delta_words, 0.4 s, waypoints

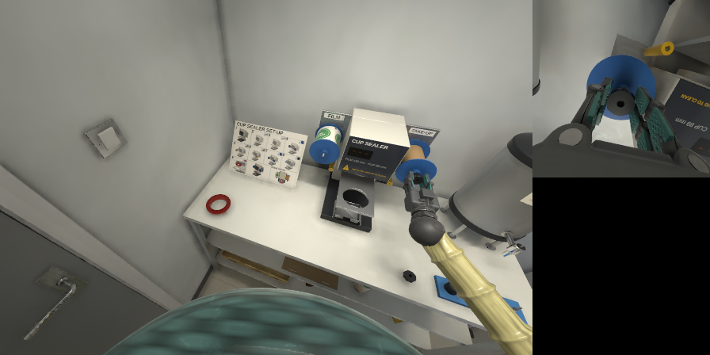R 571 542 514, 37 1 93, -93 6 37, 39. Base. Camera 840, 0 72 70, 100 0 0

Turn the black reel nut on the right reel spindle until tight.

R right 1 near 1 tipnear 8 tipright 22 open 15
